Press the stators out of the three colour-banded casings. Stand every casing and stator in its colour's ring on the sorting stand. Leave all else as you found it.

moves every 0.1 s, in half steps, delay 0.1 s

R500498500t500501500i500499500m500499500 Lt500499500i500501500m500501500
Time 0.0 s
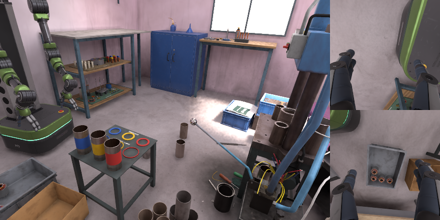C526 R282667513500600500597500475126t500425646i512574647m488574647e235580557 L295683620500600500403500525126t500575645i512426647m488426647e259581664

R514488500496504493500t500509500i500491500m500491500 L507484500502494496500t500491500i500509500m500509500
R538474500491510482500t500512500i500488500m500488500 L521458499507484489500t500488500i500512500m500512500
R566448499483522468500t500511500i500489500m500489500 L535422499511472476500t500489500i500511500m500511500
R592422499474532455500t500504500i500501500m500501500 L544390503514462465500t500496500i500499500m500499500
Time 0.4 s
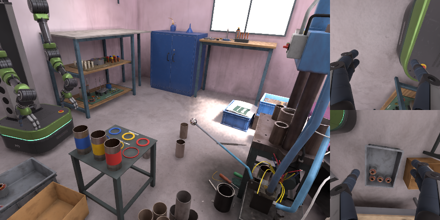C526 R285665512505600497596495472112t500434646i512564647m488564647e234581558 L297680619503600502402503520113t500566646i512436647m488436647e258581665

R604396501471542445500t500510501i500493501m500493501 L543368508514456458500t500489501i500508501m500508501
R606376504469546439500t500503500i500497500m500497500 L537354514511452450500t500497500i500504500m500504500
R596362506472552440500t500503499i500497499m500497499 L528348522507450446500t500497499i500503499m500503499
R585352511475554440500t500499499i500499499m500499499 L517346527501450445500t500500499i500499500m500499500
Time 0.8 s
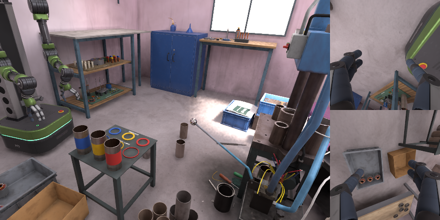C526 R300651511527594480585467458100t500442647i512559648m488559648e229582563 L304663620521597511402521501100t500558646i512441648m488441648e250583672

R573344511479556440500t500513501i500491501m500491501 L510344534494452445500t500484500i500510501m500510501
R562340513483556440500t500501500i500499500m500499500 L504346540488454444500t500499500i500501500m500501500
R554336511487558442500t500498500 L500360542484460448500t500503500i500501499m500501499
R550334511492558441500t500493499 L498382539483466454500
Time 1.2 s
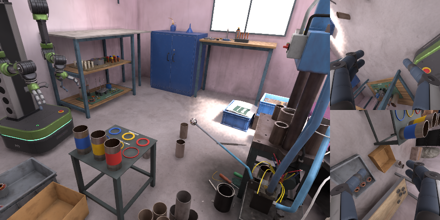C526 R314624512546576454549435442091t500447646i512555648m488555648e223583568 L307635626548586518419551473089t500552646i512445648m488445648e239583684

R546334509494558442500 L499416529487476468500
R543334508499558442500 L500452519493486481500i500499500m500499500
R542332507502558440500
R542332507506556437500 L499494503500498496500
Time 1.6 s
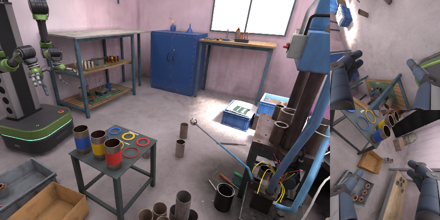C526 R322597513550559436506424435100t500441646i512558647m488558647e222583569 L308622630559578520432561459099t500559646i512442647m488442647e233581692

R544332506510556437500
R544332506512554436500
R545332505514552435500
R548334505515550434500
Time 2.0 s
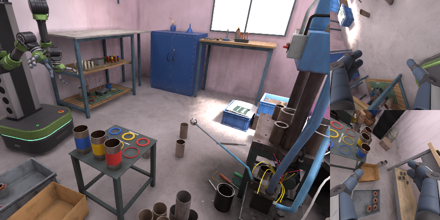C526 R329570513546545423460433437100t500441646i512558647m488558647e228582567 L308622630560577520433562459099t500559646i512442647m488442647e232581693

R550334504519548432500
R550334504520546431500
R549332503520546431500
R549332503520544431500
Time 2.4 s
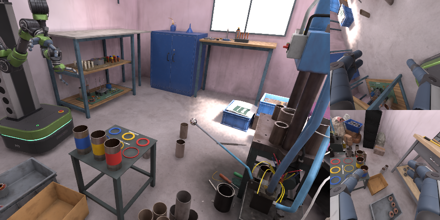C526 R337543513539537416424461448100t500441646i512558647m488558647e243579565 L308622630560577520433562459099t500559646i512442647m488442647e232581693

R543348501517538437500
R535372499515530448500
R523412500510522463500
R512450500 L498498501
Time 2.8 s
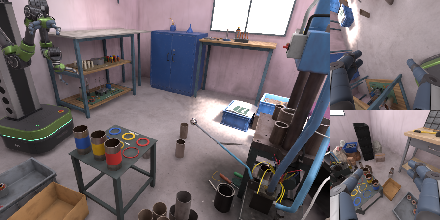C526 R344520513532534412407493463100t500441646i512558647m488558647e261572564 L308622630560577520433562459099t500559646i512442647m488442647e232581693

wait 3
R497498499
hold
hold
R496498500
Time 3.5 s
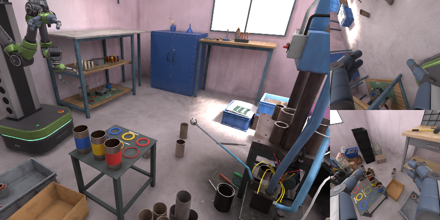C526 R345516513531533411406500467100t500441646i512558647m488558647e265570564 L308622631560577520433562459099t500559646i512442647m488442647e232581693

R496496500
hold
hold
hold
L502498480493510493500
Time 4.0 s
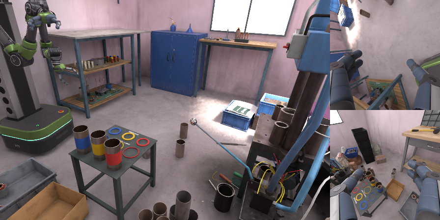C526 R345515513531533411406499467100t500441646i512558647m488558647e265570564 L308622630560577520433562459099t500559646i512442647m488442647e232581693

L505496459485518483500
L507494444479526478500
L506494437477528474500
L506492437475528475500
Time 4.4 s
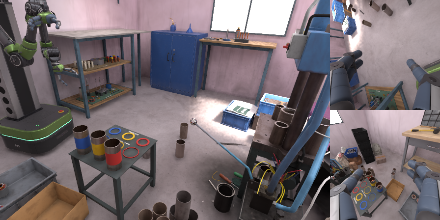C526 R345515513531533411406499467100t500441646i512558647m488558647e265570564 L309621624567573508435564460099t500559646i512442647m488442647e232581695

L505492440478526476500
L504494457482520483500
hold
hold
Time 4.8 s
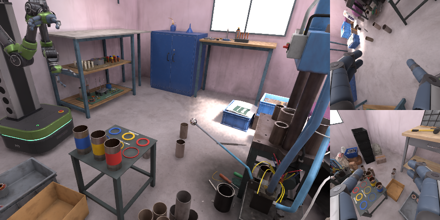C526 R345515513531533411406499467100t500441646i512558647m488558647e265570564 L310620615575565491437567461099t500559646i512442647m488442647e231580698

hold
hold
R508510502499502513500t500504500i500497500m500497500 L515484486500496507500
R518524506496506528500t500505500i500496500m500496500 L529470475500494512500
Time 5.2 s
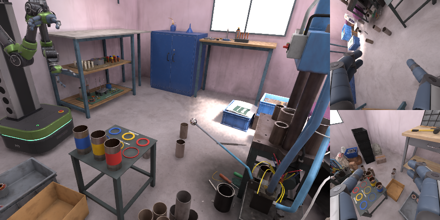C526 R345515513531533411406499467100t500441646i512558647m488558647e265570564 L310620614576564489437567461099t500559646i512442647m488442647e231580699

R533540508495512545500 L531470474500494512500
R542550511494514558500t500504500 L518482484
R546554516494516565500t500514500i500489500m500489500
R543554520493516568500t500505500i500497500m500497500
